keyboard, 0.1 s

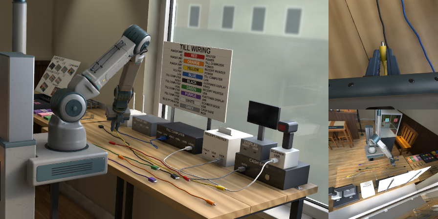R -206 542 2172, -18 89 43, 93 1 37, 11. Base. Camera 1410, 1 19 98, 100 -7 0

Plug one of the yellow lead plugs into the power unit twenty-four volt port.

> d9 r1 w4 e6 x11
